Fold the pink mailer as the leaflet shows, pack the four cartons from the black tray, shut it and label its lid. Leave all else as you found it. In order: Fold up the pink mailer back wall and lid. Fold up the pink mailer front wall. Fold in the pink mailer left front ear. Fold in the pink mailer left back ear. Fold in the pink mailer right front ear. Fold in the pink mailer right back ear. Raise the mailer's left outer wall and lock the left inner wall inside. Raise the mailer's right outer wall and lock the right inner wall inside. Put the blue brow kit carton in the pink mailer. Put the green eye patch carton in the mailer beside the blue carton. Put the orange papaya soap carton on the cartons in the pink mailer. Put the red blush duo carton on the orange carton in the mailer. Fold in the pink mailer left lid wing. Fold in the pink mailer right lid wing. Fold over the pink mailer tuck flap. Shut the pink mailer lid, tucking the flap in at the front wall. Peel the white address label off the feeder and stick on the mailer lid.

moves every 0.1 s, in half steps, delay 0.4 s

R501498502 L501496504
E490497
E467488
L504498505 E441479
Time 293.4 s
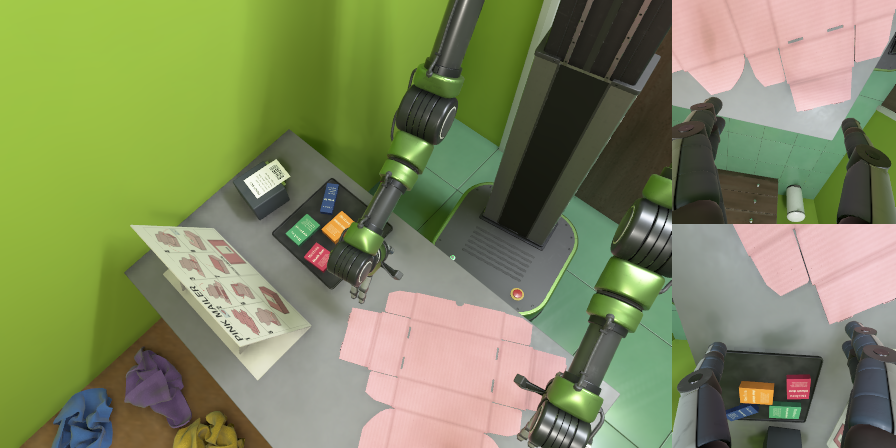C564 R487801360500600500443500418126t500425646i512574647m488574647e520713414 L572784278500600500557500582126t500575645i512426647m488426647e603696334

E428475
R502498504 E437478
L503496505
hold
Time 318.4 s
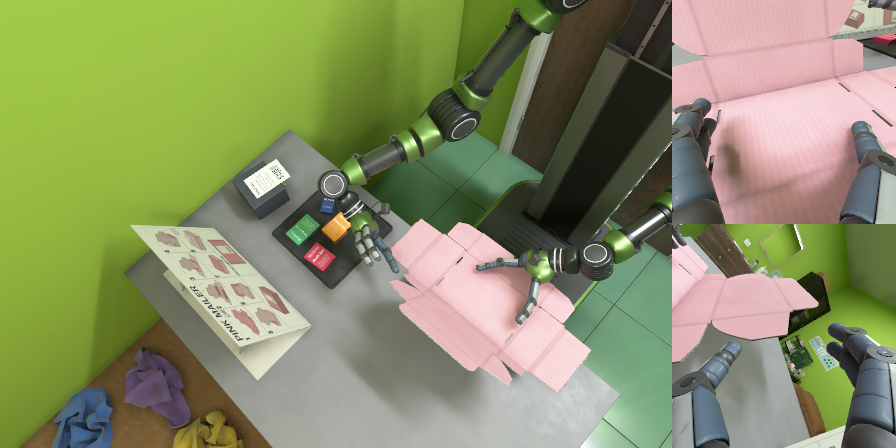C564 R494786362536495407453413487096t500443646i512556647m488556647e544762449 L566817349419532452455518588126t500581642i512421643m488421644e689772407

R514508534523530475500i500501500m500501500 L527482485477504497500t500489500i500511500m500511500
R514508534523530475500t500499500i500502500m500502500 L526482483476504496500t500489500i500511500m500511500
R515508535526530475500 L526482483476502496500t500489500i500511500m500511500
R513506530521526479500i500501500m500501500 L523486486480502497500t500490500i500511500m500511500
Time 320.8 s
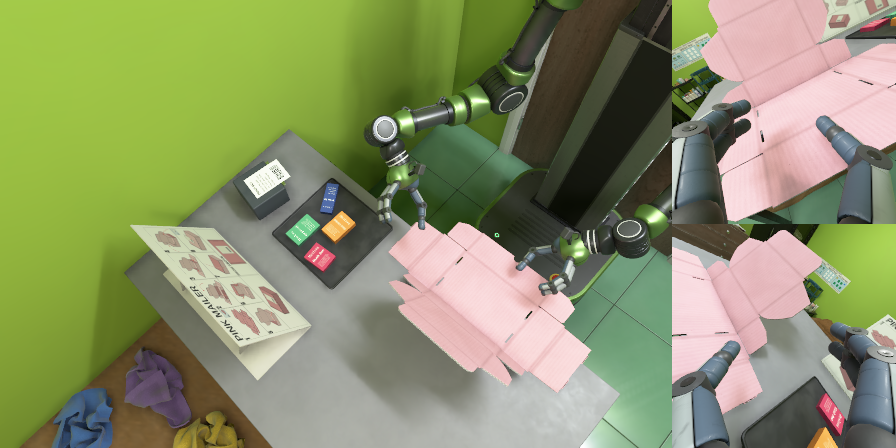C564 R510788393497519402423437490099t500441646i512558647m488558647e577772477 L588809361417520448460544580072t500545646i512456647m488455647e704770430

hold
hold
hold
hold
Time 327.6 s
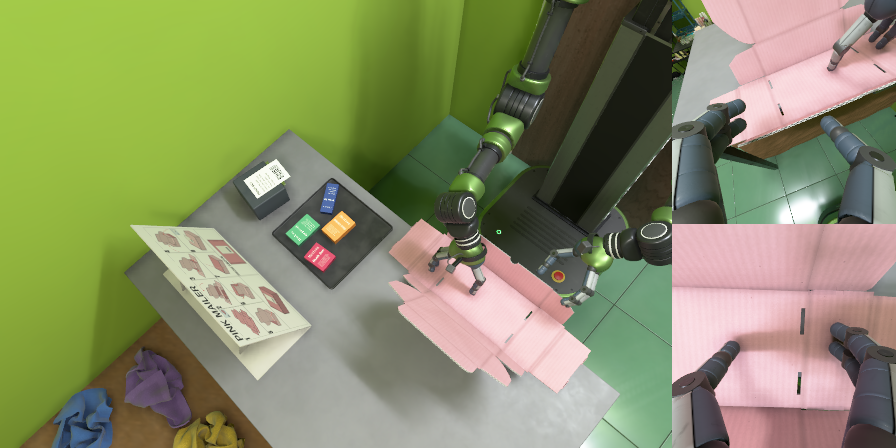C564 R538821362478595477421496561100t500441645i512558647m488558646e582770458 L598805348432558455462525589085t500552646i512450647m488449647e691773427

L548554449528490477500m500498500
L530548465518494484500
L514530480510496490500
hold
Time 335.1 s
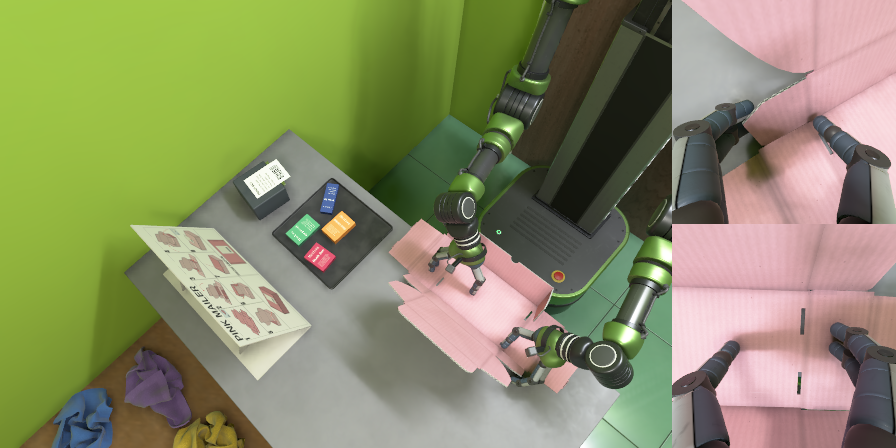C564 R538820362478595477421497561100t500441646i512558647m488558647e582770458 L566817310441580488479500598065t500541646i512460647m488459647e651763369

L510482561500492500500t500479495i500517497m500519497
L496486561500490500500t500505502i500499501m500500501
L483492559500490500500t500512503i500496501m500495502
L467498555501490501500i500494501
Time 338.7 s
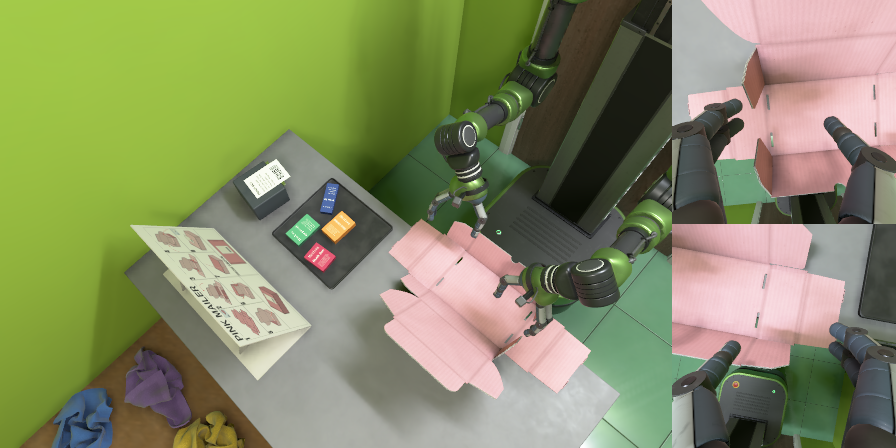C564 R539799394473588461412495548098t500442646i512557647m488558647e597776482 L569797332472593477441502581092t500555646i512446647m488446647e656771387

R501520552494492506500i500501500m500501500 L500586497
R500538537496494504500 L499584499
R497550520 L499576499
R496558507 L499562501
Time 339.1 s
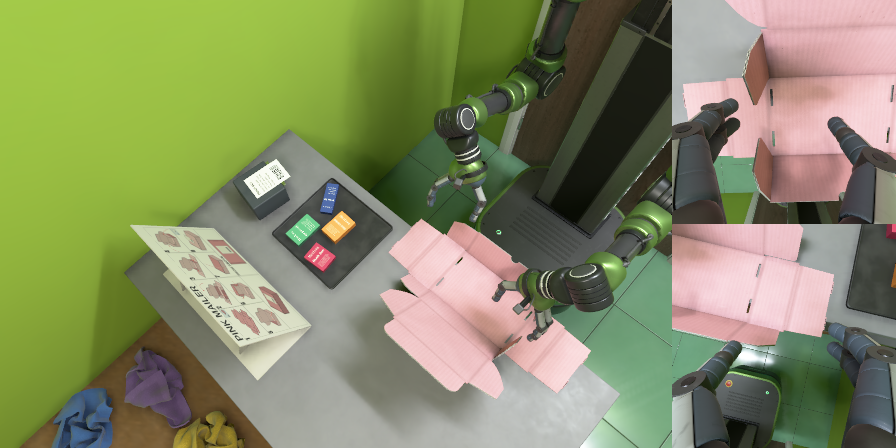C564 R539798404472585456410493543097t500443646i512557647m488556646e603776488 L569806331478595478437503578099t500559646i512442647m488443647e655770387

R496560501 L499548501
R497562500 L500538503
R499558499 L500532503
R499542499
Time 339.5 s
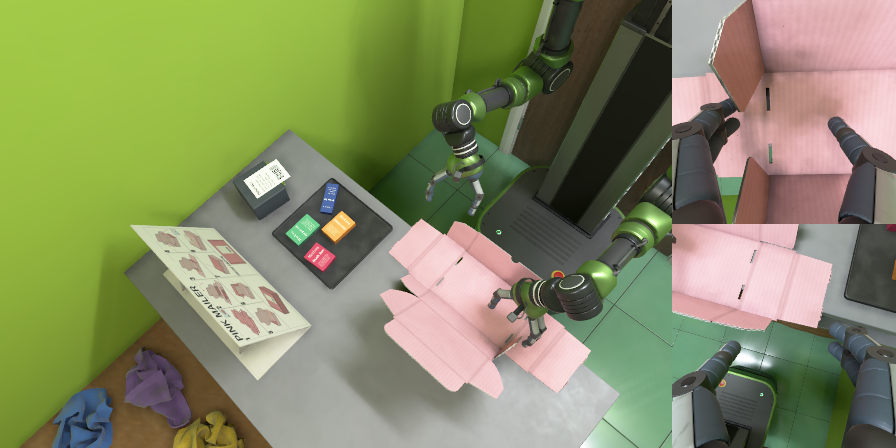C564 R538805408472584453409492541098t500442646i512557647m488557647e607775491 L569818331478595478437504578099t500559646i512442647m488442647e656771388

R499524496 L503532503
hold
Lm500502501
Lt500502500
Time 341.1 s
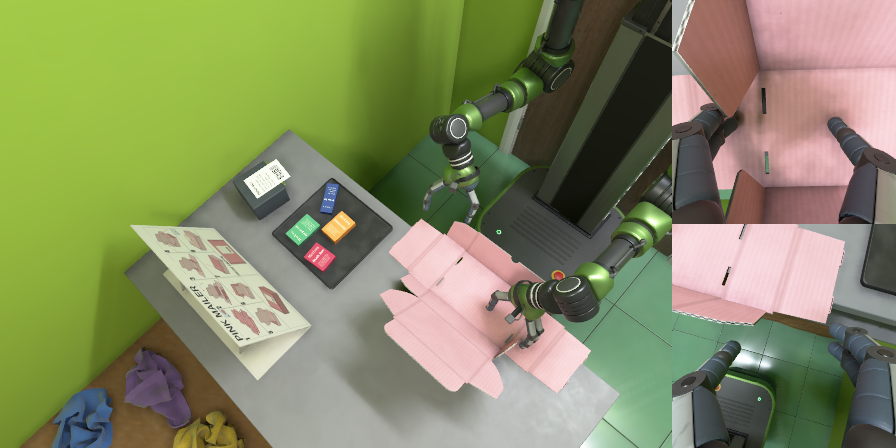C564 R538816408472584453409492541098t500442646i512557647m488557647e607775491 L568821331477595477437503578100t500558645i512442647m488441646e656771387

R463492460
R456490450499498499500 Lm500505503
R455490449497496497500t500498500i500502500m500501500
R456488448496492496500
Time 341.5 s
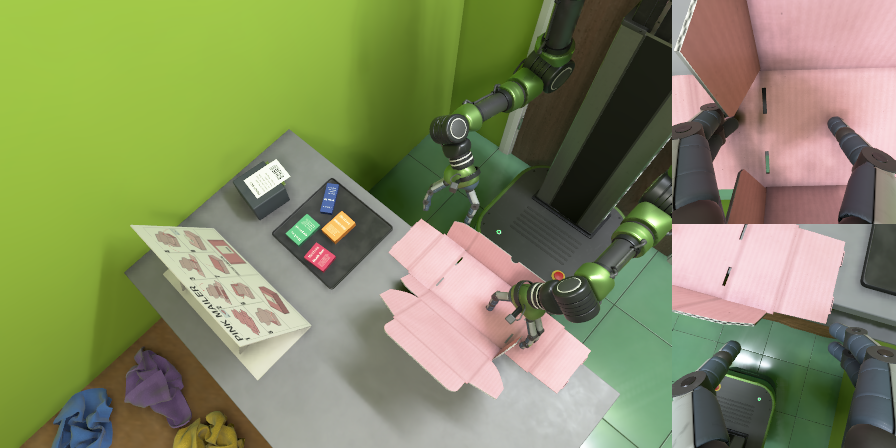C564 R537816407472584453409492541098t500442646i512557647m488557647e606776490 L569820331477595478437503578100t500559646i512442647m488441646e656771387

R462488445496488496500t500497500i500503500m500502500
R469488441496486496500 Lt500499500i500501500m500503501
R482490436497486494500t500497500i500502500m500503500 Lt500494500i500504500m500505500
R496492434500488492500t500497500 Lt500489501i500508501m500509501
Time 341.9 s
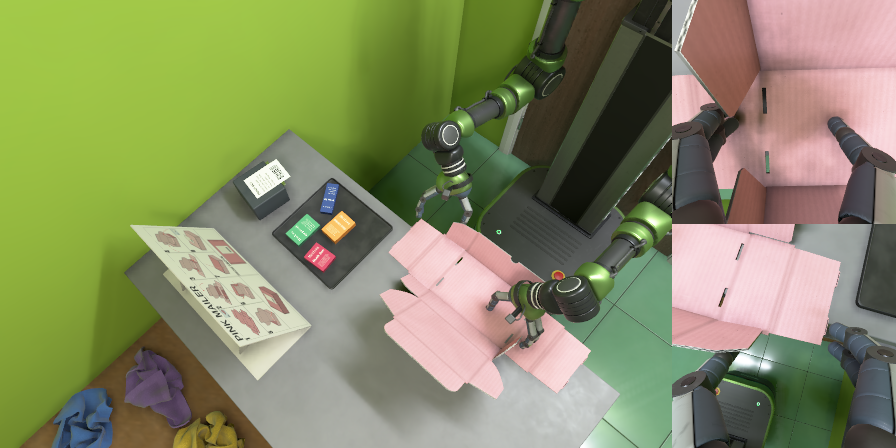C564 R531814400473584452409493540099t500441646i512557647m488558647e597776484 L569820331477595477437504578100t500559646i512442647m488441647e656771387

R510494434507492490500t500497500i500502500 Li500507500m500510501
R523498441518496487500 Lt500494501i500503500m500509501
R531502449528502486500t500498499 Lt500496501i500498499m500508501
R538506459537508483500 Lt500498501i500496500m500507502
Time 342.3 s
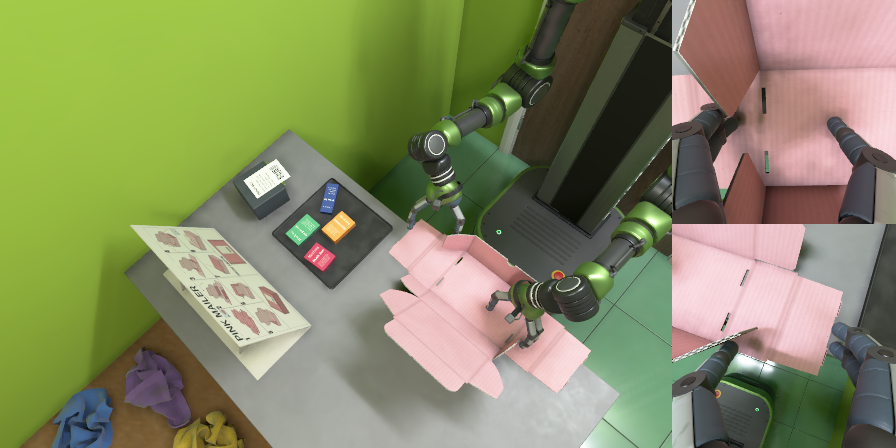C564 R526812391479583449406497533105t500438646i512560647m488560647e588775477 L568820331477595477437503578098t500557645i512444647m488440646e656771387

R542510469542514483500 Lt500499501i500496500m500506502
R547514479544518482500 Lt500499501i500497500m500505502
R548516489542520483500t500501500 Lt500500501i500498500
R549518499542524483500 Li500498500m500504502
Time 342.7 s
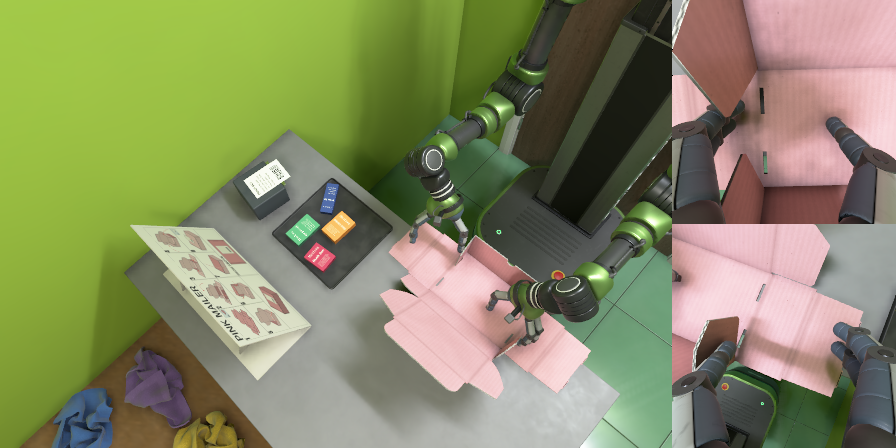C564 R530812382486589457405500531107t500437646i512561647m488561647e583773469 L568821331477595478437503578096t500557645i512448647m488439645e656771387

R534510500534520486500
R503492489 Lm500503501
R479464482503506500500 Li500499499
R469436480483500508500 Lt500500501
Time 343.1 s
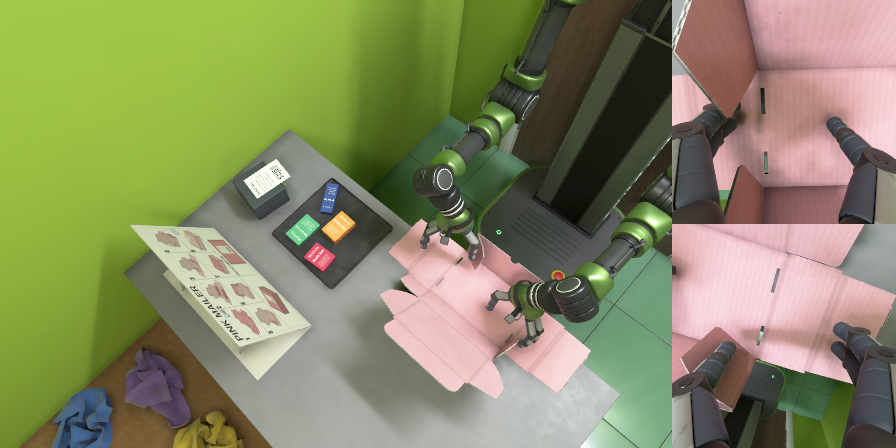C564 R538814380492598481408501540107t500437645i512561647m488561647e581771462 L568821331477595478437503578098t500558645i512445647m488440645e656771387

R470412487470496516500
R476400493460494520500 Li500499500
R477416497462494518500t500503500i500499500m500499500
R479450499467492516500t500511501i500493501m500493501
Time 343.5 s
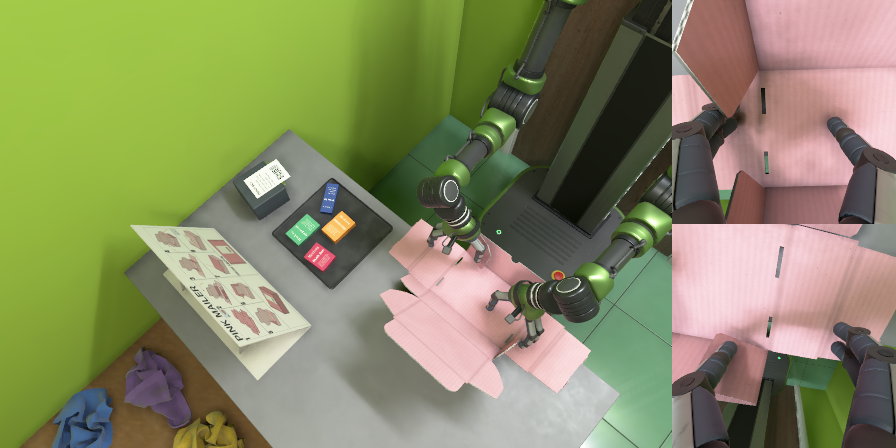C564 R539812379495600491412500547106t500438645i512561647m488561647e578769458 L568821331477595478437503578099t500558645i512444647m488440645e656771387

R479486501476490510500t500520501i500486501m500486501
R479504501480488508500t500502500i500497500m500496500
R479514501483486506500t500498499i500498499m500498499
R479516501483486506500i500501499
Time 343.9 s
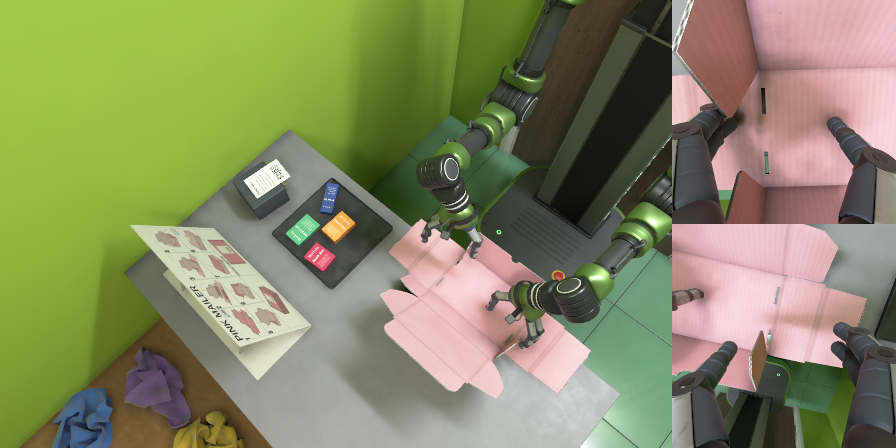C564 R535797377486595471410500544104t500439645i512561647m488560647e580771463 L568821331477595478437503578099t500558645i512443647m488440645e656771387

R480516500483486506500t500501499i500498499m500498499
R479514501483488506500t500503500i500499500m500499500
R479516501483488506500t500513500i500492500m500492500
R479516501483488506500t500502500i500499500m500499500
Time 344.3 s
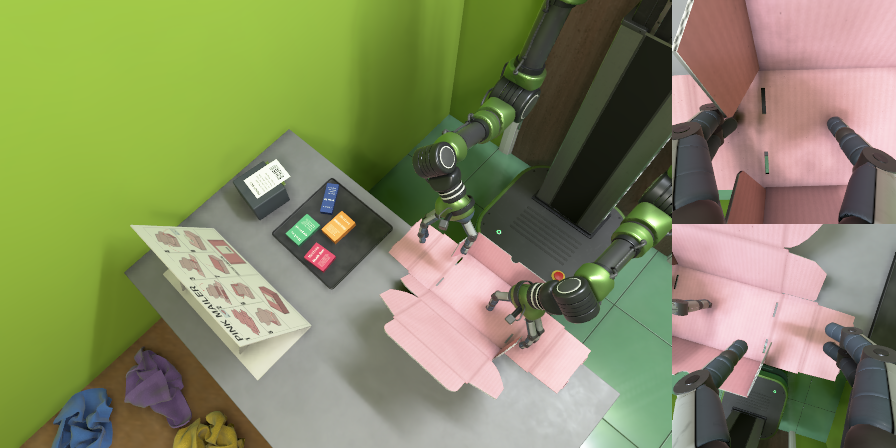C564 R531797377484590460408501538090t500447646i512554647m488553647e581772466 L568821331477595478437503578099t500558645i512442647m488440645e656771387

R477518500483488506500t500510500i500492500m500492500
R476518499483488506500t500499500i500498500m500497500
R473520496484488504500t500503500i500496500m500495500
R472524494484486504500t500502500i500499500m500499500
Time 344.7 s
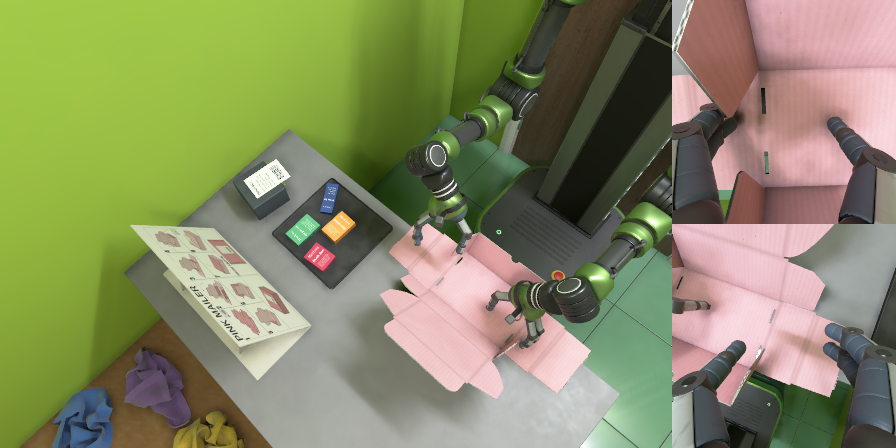C564 R528799378485585450405501531079t500453646i512550647m488549647e581772468 L568821331477595478437503578099t500558645i512442647m488440645e656771387

R465532484486488506500t500511499i500493500m500493500
R453546470486488506500t500502500i500495500m500497500
R441560452490492504500t500509499i500492499m500491499
R431572439t500496501i500499500m500499500
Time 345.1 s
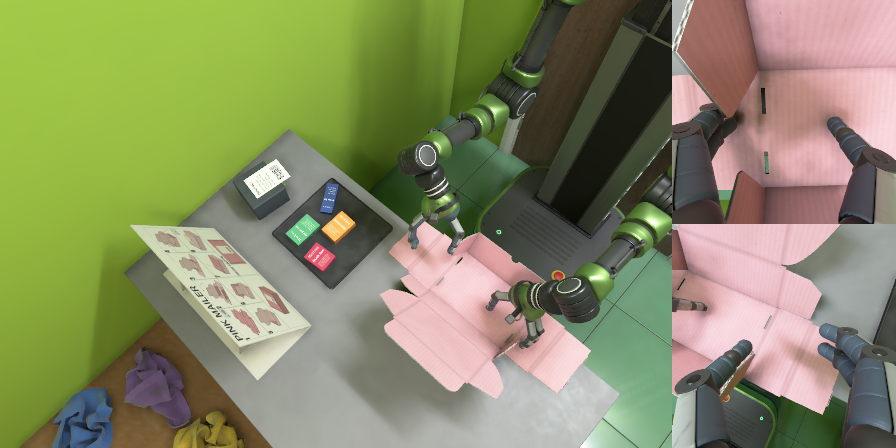C564 R524802377486580441403501524073t500455645i512546647m488545647e579772469 L568821331477595478437503578099t500558645i512442647m488440645e656771387

R439564442t500497500m500501500
R460544460
Rm500502500
Rt500499500
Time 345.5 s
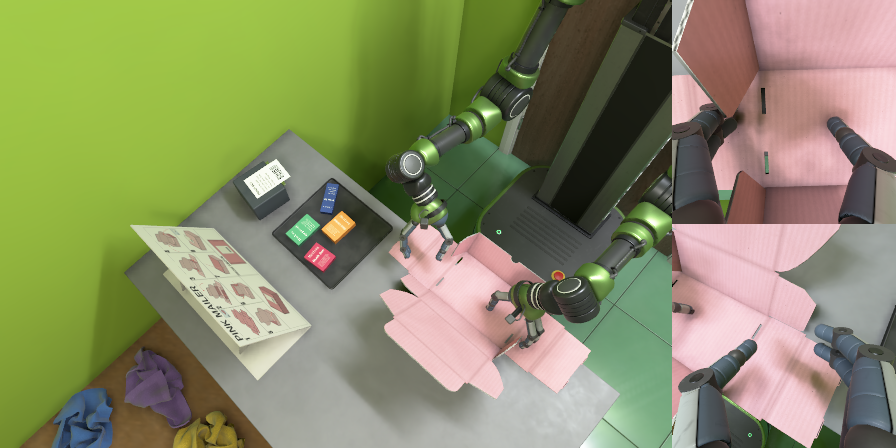C564 R517809372488575435402500518059t500463645i512539646m488539646e572768464 L568821331477595478437503578099t500558645i512442647m488440645e656771387

hold
hold
hold
hold
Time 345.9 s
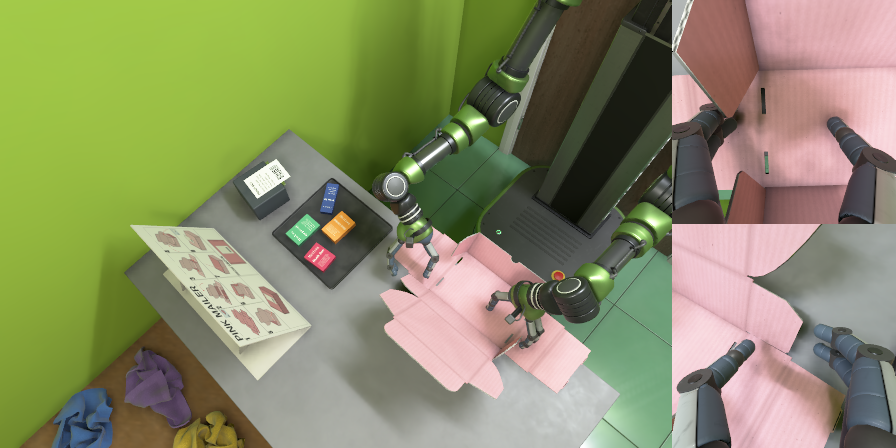C564 R510816366488575434402500518065t500458645i512541647m488541647e566765459 L568821331477595478437502578099t500558646i512442647m488440645e656771387

hold
R501502499
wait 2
R504510479
R510518459
R525518446
R540510449t500501500i500499500m500499500
R547496473
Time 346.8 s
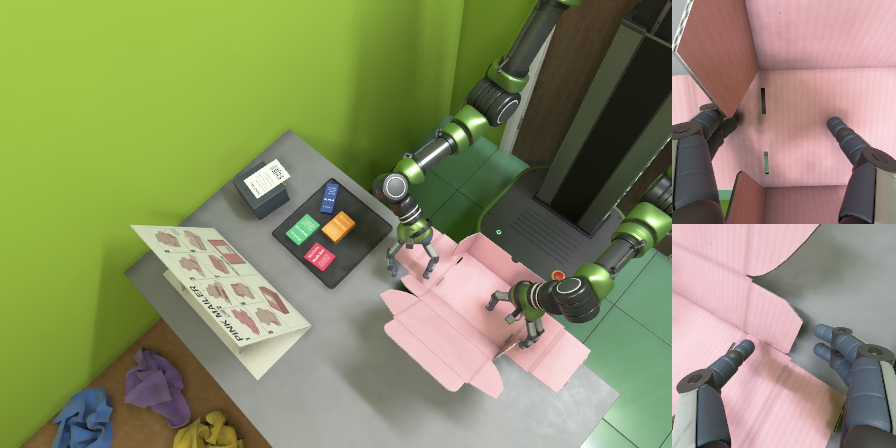C564 R510816366488575434402500518066t500458645i512541647m488541647e566765459 L568821331477595478437503578099t500558646i512442647m488440645e656771387

R547482499500502500500i500500499
R547472516500506500500t500506500i500495500m500496500
R548468520500508500500t500513498i500488499m500490499
R552470513500508500500t500522496i500481498m500483498
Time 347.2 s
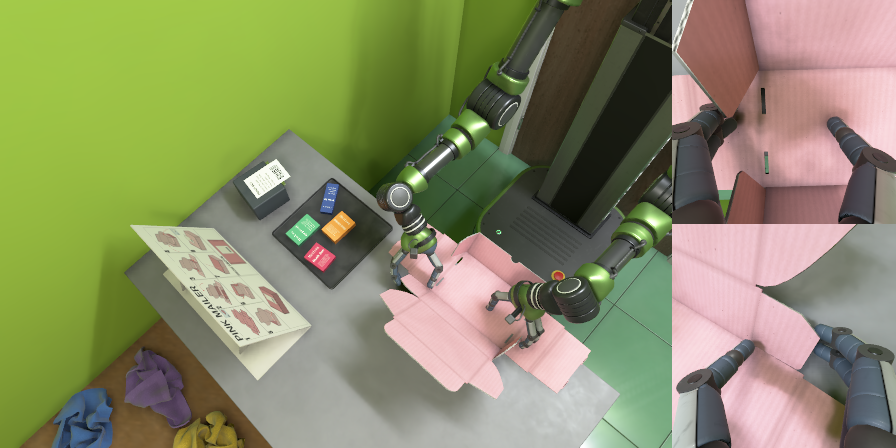C564 R514819358488575435402500518065t500458645i512541647m488541647e567764455 L568821331477595478437502578099t500558646i512442647m488440645e656771387

R555472504500510500500t500521494i500481497m500482497
R558478490500510500500t500494502i500501501m500502501
R558484479501510499500t500488503i500505501m500506501
R555496467500510500500t500486504i500507502
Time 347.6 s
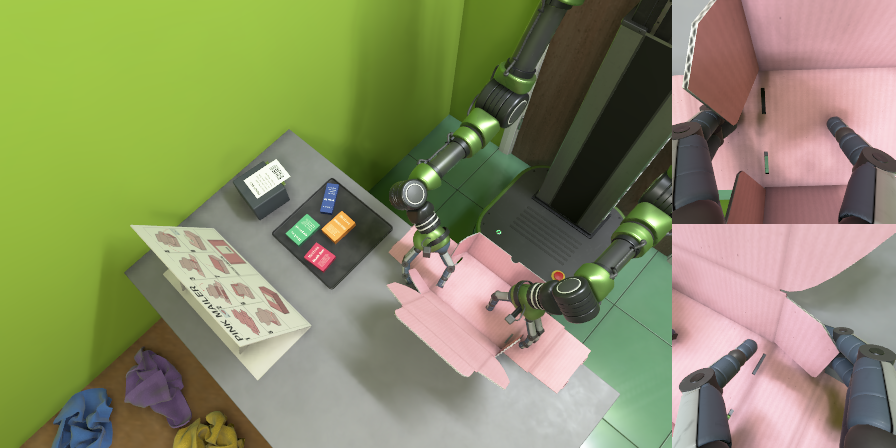C564 R522814361486575435402500521053t500467645i512536646m488536646e575769461 L568821331477595478437502578099t500558646i512442647m488440645e656771387

R549506459500510500500t500495501
R541516450500510500500i500498500
R531524446500508500500t500501500i500499499
R518528445500508500500t500505499i500495499m500497500
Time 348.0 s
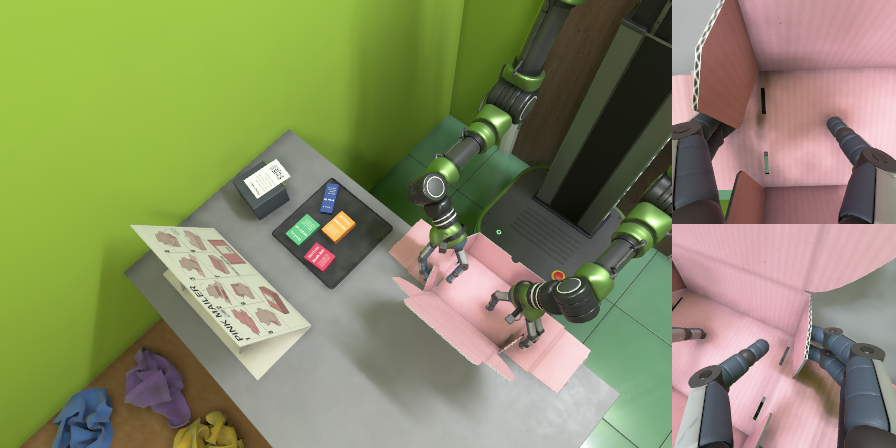C564 R531811359482575436404500527048t500469645i512535647m488531646e581771464 L568821331477595478437502578099t500558646i512442647m488440645e656771387

R510528451499508499500t500507499i500494499m500495500
R511512480t500507498i500493499m500494499
R517486508t500497500i500497500m500501500
R520452528t500495501i500498500
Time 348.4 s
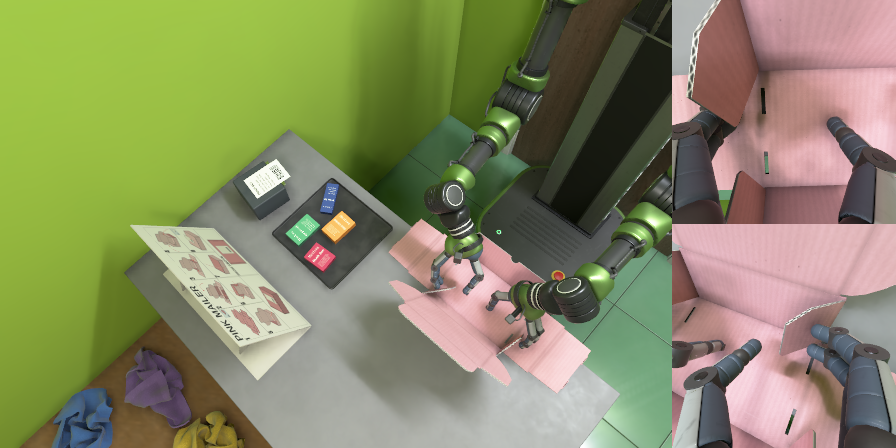C564 R537813352478575437405499532052t500466645i512537647m488533646e583771461 L568821331477595478437502578099t500558646i512442647m488440645e656771387

R516424530
R510406527m500502501
R504404521501500501500t500496500i500502500m500503500
R500432511507500504500t500497500i500503500m500503500
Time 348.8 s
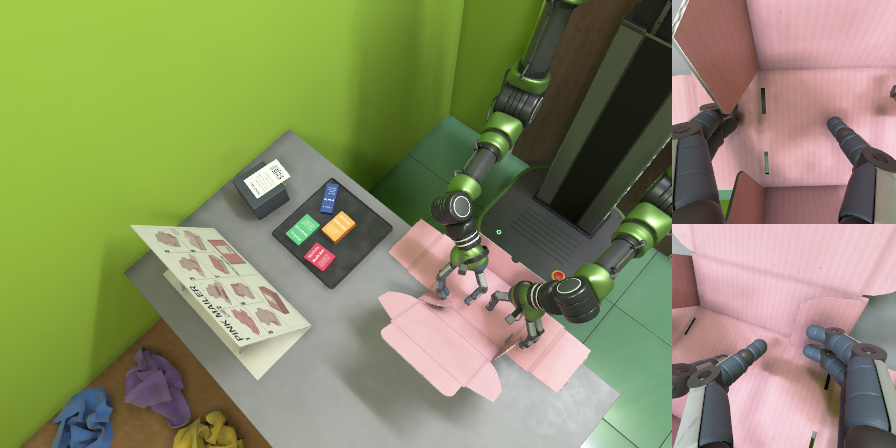C564 R540814349477575438406500535043t500471644i512532646m488529646e584771462 L568821331477595478437502578099t500558646i512442647m488440645e656771387

R496466504514500508500t500496500i500504500m500504500
R493490496520500508500t500496500i500505500m500504500
R492502494523502511500t500496500m500504500
R489506492523502511500t500495500i500505500m500505500
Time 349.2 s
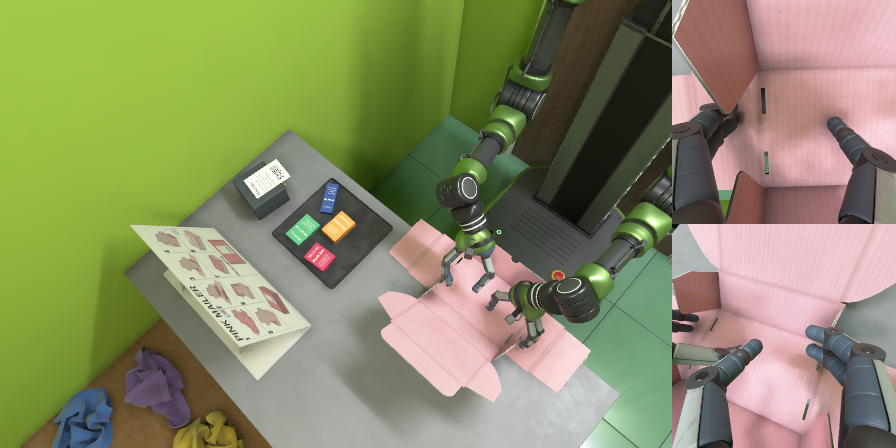C564 R541799353477575438406500535050t500466645i512532646m488533646e585772464 L568821331477595478437502578099t500558646i512442647m488440645e656771387

R490508493523502511500
R492508492523502511500t500495500i500505500m500505500
R490508493523502511500
R492508492523502511500t500495500i500506500m500505500
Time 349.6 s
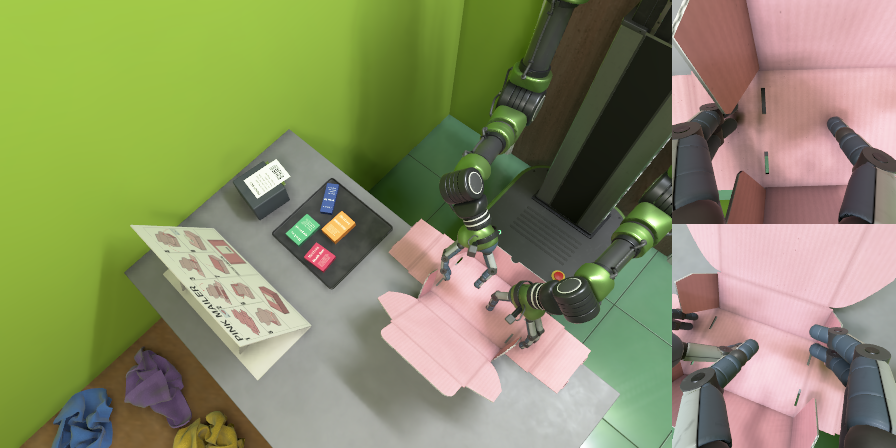C564 R540797354472579446407491535058t500462645i512537646m488537646e584771460 L568821331477595478437502578099t500558646i512442647m488440645e656771387

R490508493523502511500i500504500
R490506493523502511500t500495500i500506500m500506500
R493508493523502511500i500504500m500504500
R493508493523502511500t500495500i500506500m500506500
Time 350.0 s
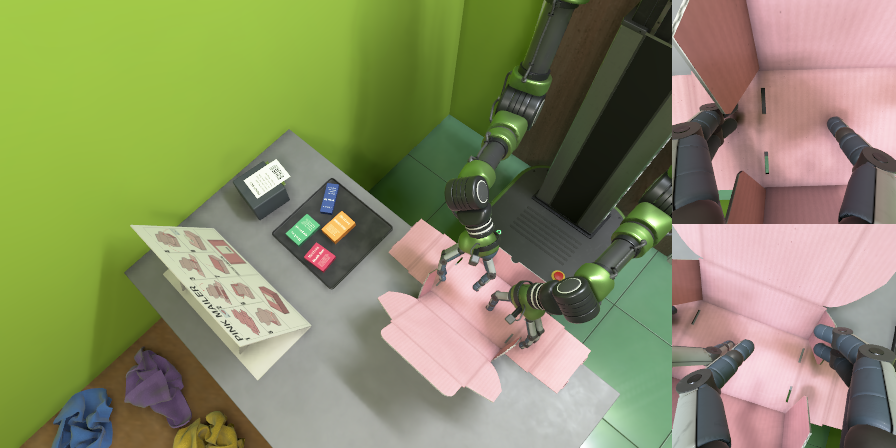C564 R539798353466583456408481534068t500457645i512542646m488542646e583769455 L568821331477595478437502578099t500558646i512442647m488440645e656771387

R492508492524502510500i500503500m500503500
R490508493524502510500t500494500i500505500m500506500
R490506493523502511500t500497500m500503500
R492508494523500511500t500494500i500506500m500506500
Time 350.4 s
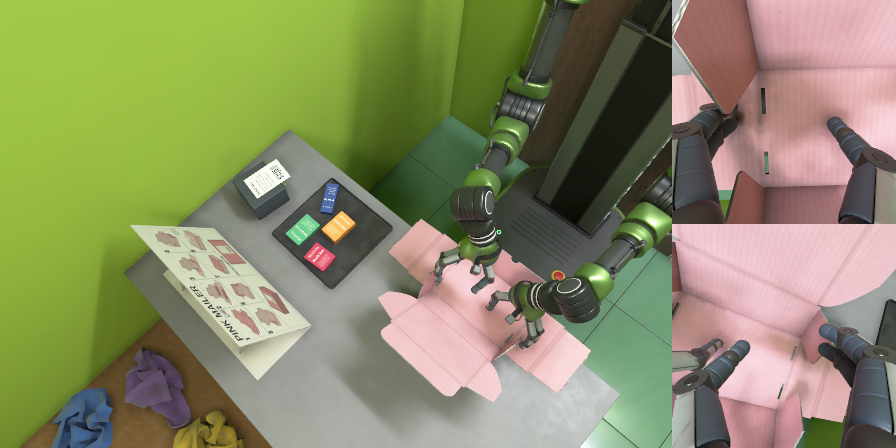C564 R537799352461586467410471532078t500452645i512547646m488547646e582766449 L568821331477595478437502578099t500558646i512442647m488440645e656771387

R493508493523500511500t500497500i500504500m500503500
R490508493523502511500t500494500i500506500m500506500
R490508493523502511500t500497500i500503500m500504500
R490508493524502513500t500494500i500506500m500506500
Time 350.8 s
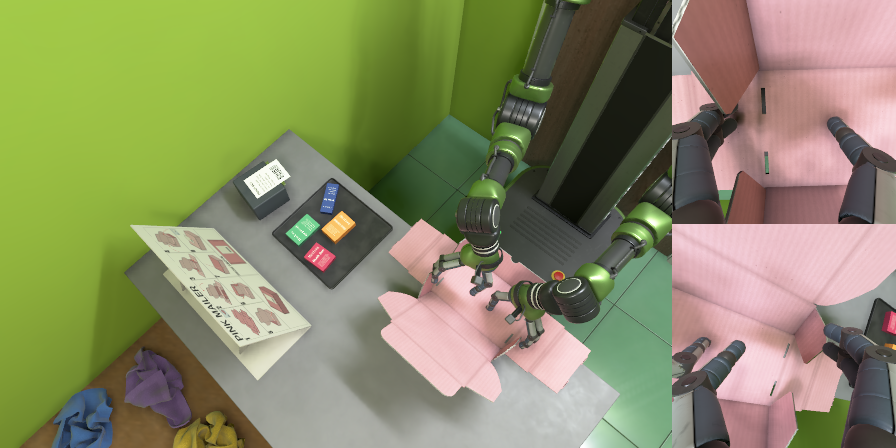C564 R536800351455587479412461529088t500447645i512552646m488552647e581763444 L568821331477595478437502578099t500558646i512442647m488440645e656771387

R492508494523502511500
R494506494
R497504497
R499502499504500501500
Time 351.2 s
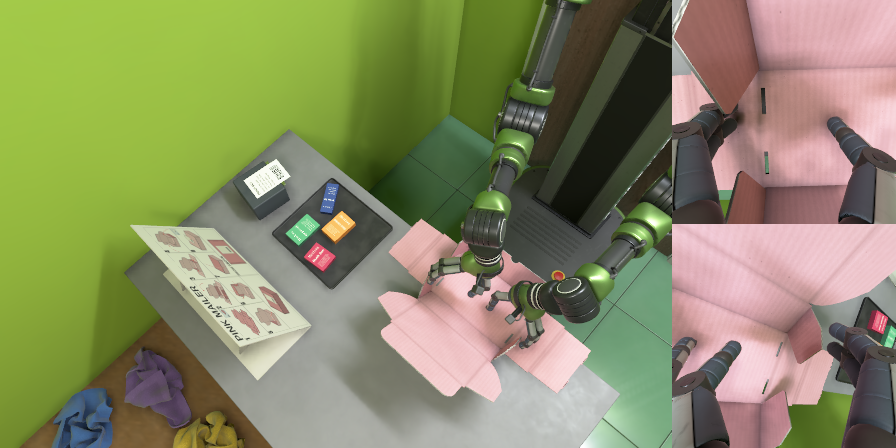C564 R534802351449586490415453524099t500442646i512557647m488557647e580760438 L568821331477595478437502578099t500558646i512442647m488440645e656771387

hold
hold
hold
R489520492
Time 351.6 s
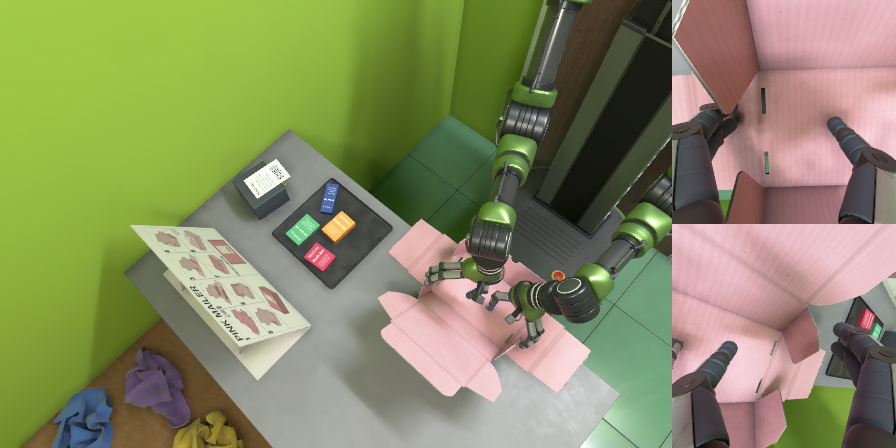C564 R534802350446584498418447520106t500438646i512561647m488561647e580758434 L568821331477595478437502578099t500558646i512442647m488440645e656771387

R477536486i500499500
R472546483500500497500
R475544483497500494500t500503500i500497500m500497500
R486532492496500487500t500507501i500495501m500495501
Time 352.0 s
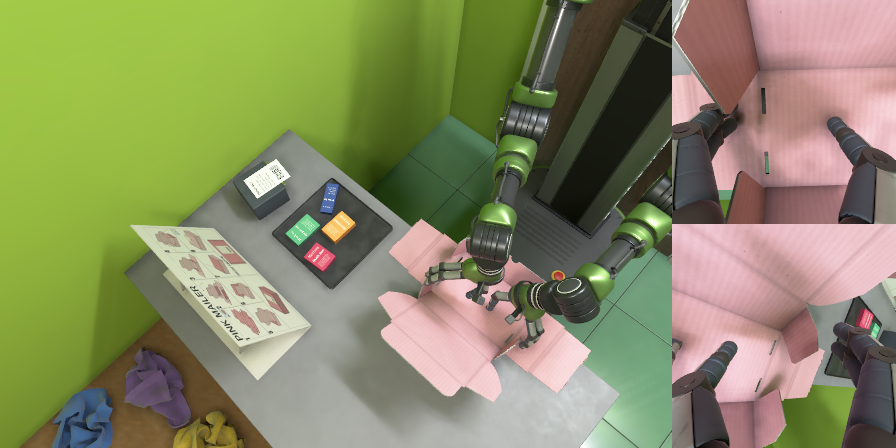C564 R533803350445584498418447520106t500438646i512561647m488561647e580757434 L568821331477595478437502578099t500558646i512442647m488440645e656771387

R497518503496500482500t500503500i500497500m500497500
R508506514497500483500t500506501i500495501m500495501
R520504523497500486500
R525504525499500490500t500499500i500501500m500496501
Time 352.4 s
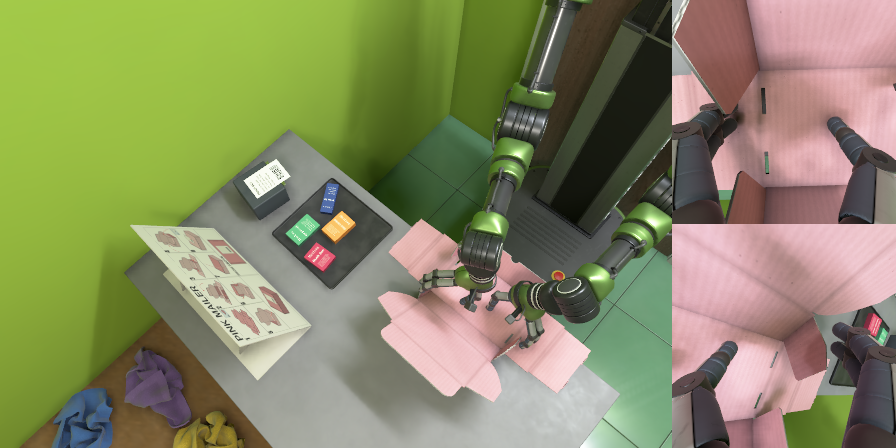C564 R530810348448585498416449520101t500440646i512559647m488559647e577755432 L568821331477595478437502578100t500558646i512442647m488440645e656771387

R530506527t500498499i500501499m500497500
R530506527500500494500t500497499i500502499m500495500
R530504527m500497500
R528508525
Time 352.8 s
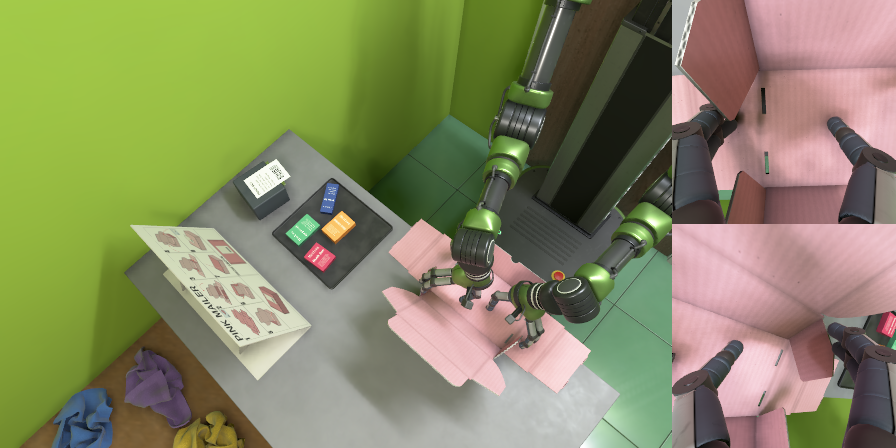C564 R532810350454589496413456521096t500445646i512555647m488561646e577757434 L568821331477595478437502578099t500558646i512442647m488440645e656771387

R528514525500500500500t500499500i500501500
R527520524i500499501
R527524524501502501500t500498500i500499501m500500501
R523528520501502504500
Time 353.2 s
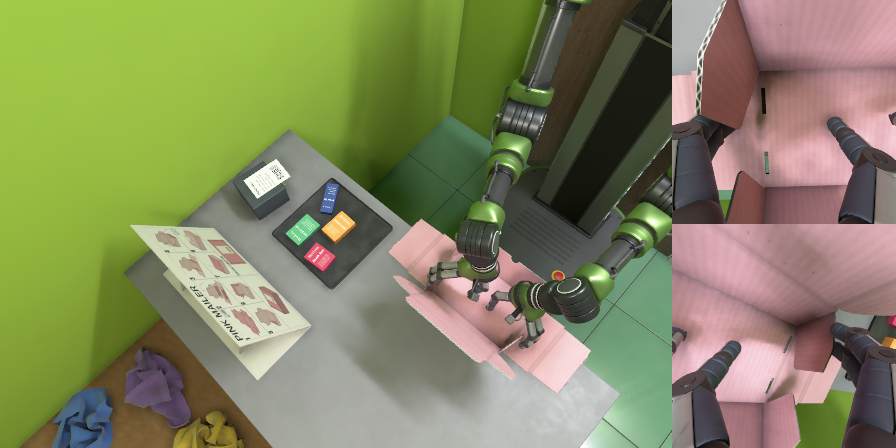C564 R537811354456590496412458521099t500442646i512558646m488558646e580760439 L568821331477595478437502578099t500558646i512442647m488440645e656771387

R518530518503502508500t500496500i500498502m500502501 L503528503
R511532511504500513500m500502500 L504508501t500501500i500499500m500502502
R507534507506500517500i500494503 L506482500t500502500i500498500m500500502
R501532504i500492503 L508440500t500503500
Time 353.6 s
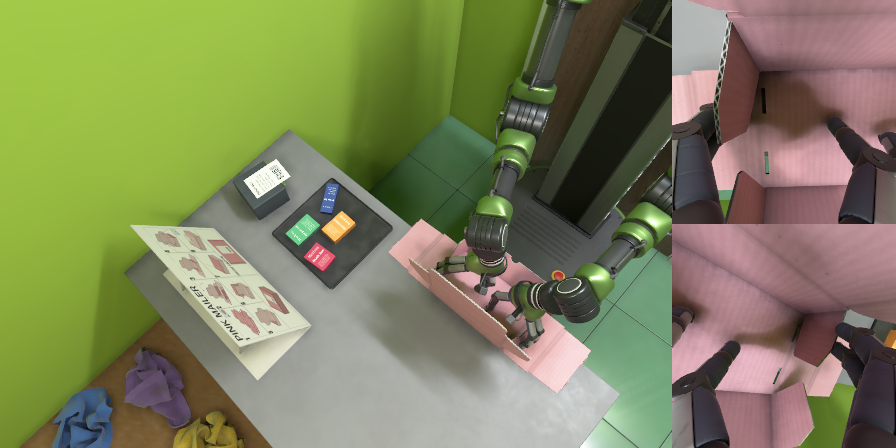C564 R541812358454589496413456521104t500441646i512564645m488559647e583764443 L568821331477595478437503578100t500558646i512442647m488440645e656771387

R497532506504500510500t500496500i500491503 L511396500t500501500i500499500
Rt500494500 L527376496493502501500
Rt500492500i500491502 L548388489487504504500t500497500i500503500m500503500
Rt500491499 L578424479477506508500t500493501i500505501m500505501
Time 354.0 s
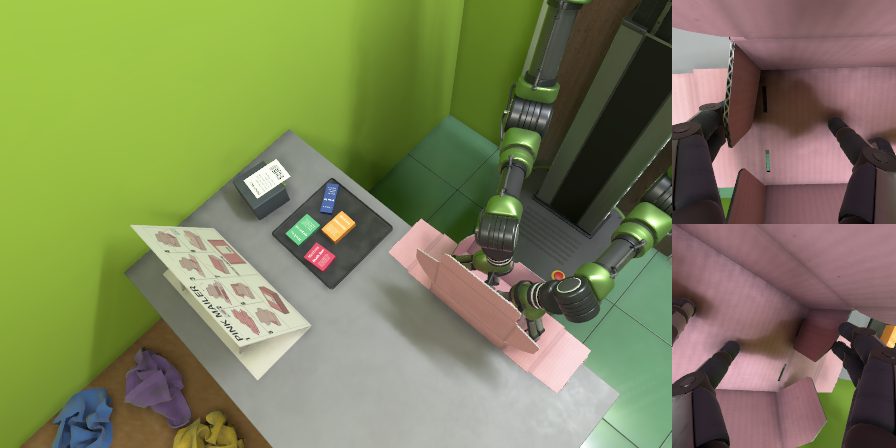C564 R543814359449586496416450520104t500442646i512565646m488561647e586765445 L569818331478595478437503578102t500560646i512441647m488440647e656771388

Rt500490499i500491501 L602460469470508513500t500497500i500503500m500502500
Rt500489498i500490501 L617486462465508516500t500497500i500503500m500504500
Rt500488498 L624498460462510516500t500497499i500503499
Rt500487498i500490501 L624502460462510516500t500496500i500504500
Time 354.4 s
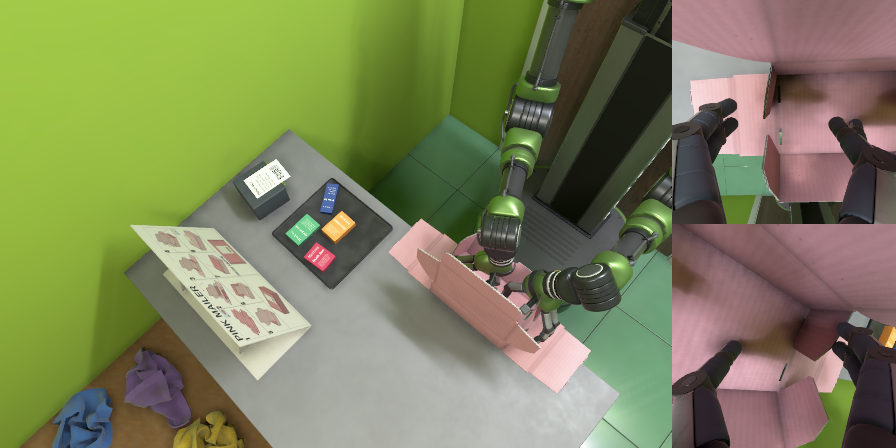C564 R544814359449586496415450520103t500443646i512564647m488562647e586765445 L576800330475593473438507578098t500558646i512443647m488442647e659772389

Rt500487498 L626504462460510514500t500496500i500504500m500504500
Rt500486498 L624514460462508516500t500496500i500504500
Ri500490502 L623528462463508514500i500504500m500504500
Rt500485497 L610558466473506510500m500504500
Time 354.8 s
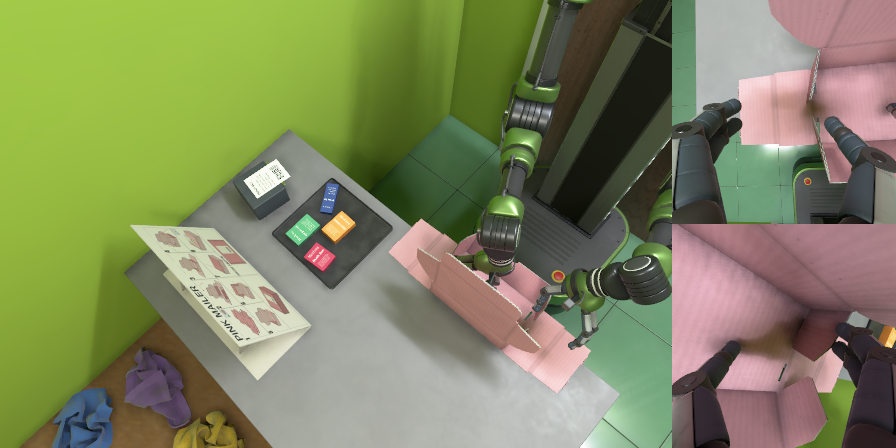C564 R543814359449586496416450520103t500442646i512563646m488562647e586765445 L596798323465583457442517579090t500553645i512447647m488446647e673775400

L592584473480504506500t500495500i500504500
Rt500484497 L564602482484504504500t500489500i500508500m500507500
Rt500484496 L537606489483504506500t500501500i500500499m500501500
Rt500483496 L511600492477504508500t500503500i500498500
